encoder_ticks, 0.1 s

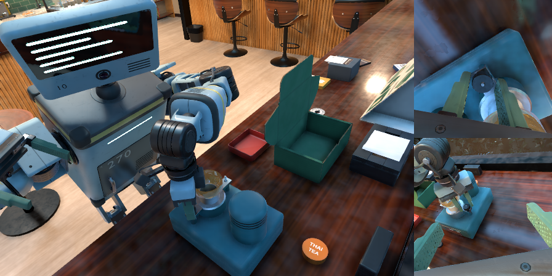R joints 74 84 14 138 -72 75 34, 344 -283 322, 77 49 -42, 51 -86 -7, 110. L joints 134 -4 -90 67 -72 96 -63, 493 -80 134, 0 0 -100, -71 71 -1, 33. Torso joints 425. Base. Camera 846 -325 650, -58 55 -60, 74 66 -12
2887,2999,2212,3616,1226,2905,2433,110,3573,2005,1028,2808,1229,3144,1327,33,425,0,0,2048

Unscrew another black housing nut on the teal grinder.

2887,2998,2212,3616,1226,2905,2433,110,3571,2005,1027,2810,1228,3142,1328,33,425,0,0,2048
